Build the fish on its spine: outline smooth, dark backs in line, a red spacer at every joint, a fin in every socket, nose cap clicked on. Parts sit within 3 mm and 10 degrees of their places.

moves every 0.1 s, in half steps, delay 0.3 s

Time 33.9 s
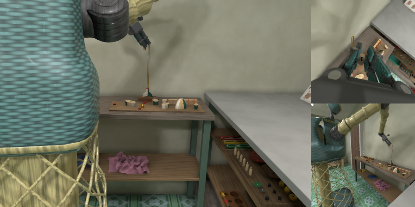C516 R487520655556578527544500410018e533429561

R509474543502532498500
R502488536500524500500
R499496524500514500500
R499500512
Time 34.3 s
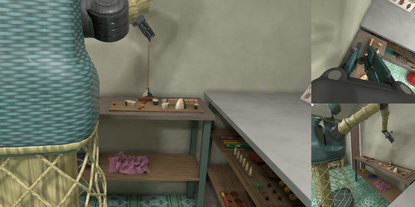C516 R493509663562578511517500401018e525427565

hold
R498498498502500500500
hold
R500500500
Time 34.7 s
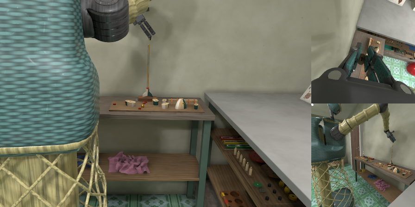C516 R493508669563578503505500400018e519429570

R500500500
hold
R500506500
R500518502
R498526502
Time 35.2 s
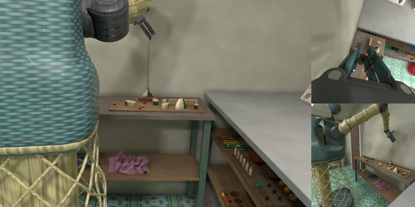C516 R493508669563578503505500400018e519429570

R498528502e505518507
R500524500
R500518498
R498510498
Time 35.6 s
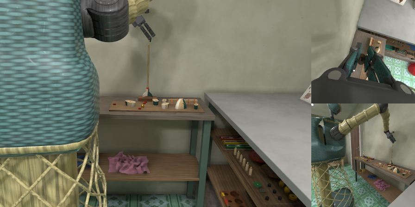C516 R493511669563578503505500400018e519430571

hold
hold
hold
R500520498
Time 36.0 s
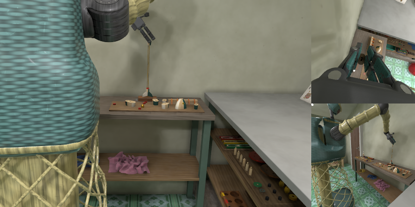C516 R493516669563578503505501400018e519433572

R500546498
R500570500
R498582500
R498590500
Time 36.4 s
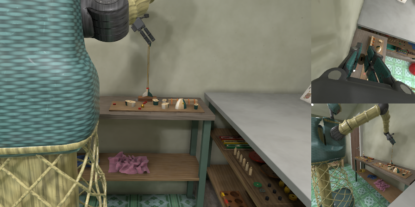C516 R493519669563578503505501400018e519433573

R500590500
R500590498
R500590498
R498590500
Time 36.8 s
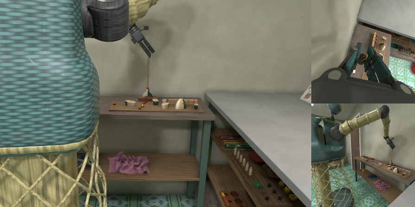C516 R493537669563578503504500400018e518441577

R498590500
R498590500
R500588498
R500580498
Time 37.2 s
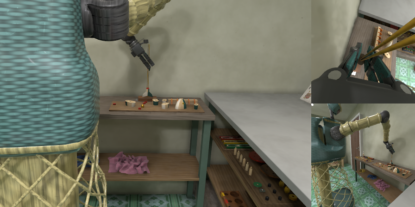C516 R493558669563578503504500400018e516451582

R498570500
R498550500
R498530498502500502514
R498512498
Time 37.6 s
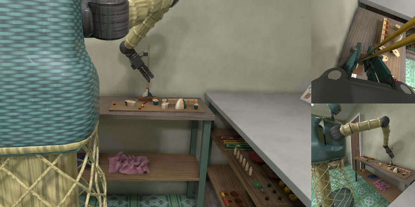C516 R493576669563578503504500400018e513461587

R500502498500500500500
hold
hold
hold
